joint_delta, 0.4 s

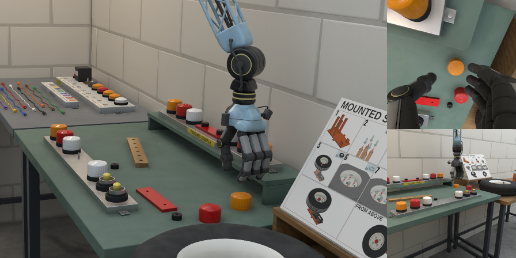R joints 18 81 -22 78 45 30 32, 668 -392 954, -1 0 -100, -8 -100 1, 69, tips 0 -47 176, 30 45 178, 0 45 178, -30 45 178. Torso joints 933. Camera -478 -1518 1448, 64 73 -24, 76 -65 5

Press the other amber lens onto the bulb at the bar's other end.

R510522498468497504503501t500500500i500500500m500500500r500500499
